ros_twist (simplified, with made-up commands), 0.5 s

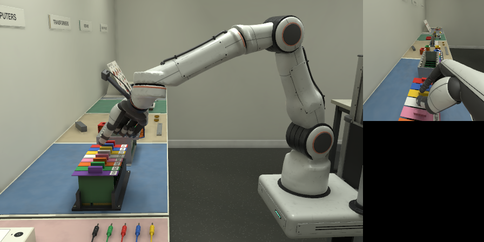R 729 -29 171, 59 -8 -80, -15 -99 -1, 1, tips 21 50 176, 23 82 178, 9 62 105, -14 57 94, -31 56 85. Camera 566 961 492, -8 -96 -26, -100 8 2

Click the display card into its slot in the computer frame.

twist: {linear: {x: -0.001, y: 0.005, z: -0.064}, angular: {x: 0.00, y: 0.00, z: -0.01}}
gripper: {position: 0.001}
thumb: {thumb_x: 0.000, thumb_y: 0.000, thumb_z: 0.000}
index: {index_x: 0.000, index_y: 0.000, index_z: 0.000}
middle: {middle_x: 0.000, middle_y: 0.000, middle_z: 0.000}
ring: {ring_x: 0.000, ring_y: 0.000, ring_z: 0.000}
little: {little_x: 0.000, little_y: 0.000, little_z: 0.000}
